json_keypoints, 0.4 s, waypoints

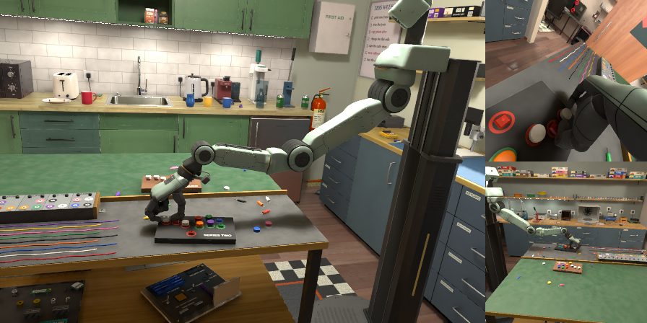R 842 260 27, 0 0 -100, 94 35 0, 18, tips 22 29 130, 23 80 130, 8 53 78, -14 51 69. Base. Camera 613 1391 630, -1 -95 -31, -100 -1 7
{"arm": {"points": [841.4, 260.5, 146.6, 824.0, 253.8, 26.5, 859.6, 267.2, 26.7], "thumb": [21.8, 29.3, 130.0], "index": [23.2, 80.0, 130.4], "middle": [8.4, 53.2, 78.1], "ring": [-13.6, 50.7, 69.4]}, "base": [0.0, 0.0, 0.000]}

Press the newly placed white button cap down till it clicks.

{"arm": {"points": [838.6, 259.3, 159.6, 823.7, 253.3, 39.2, 858.8, 266.5, 40.1], "thumb": [22.8, 30.3, 128.9], "index": [22.7, 81.8, 130.4], "middle": [7.4, 52.2, 89.3], "ring": [-13.6, 48.3, 78.9]}}
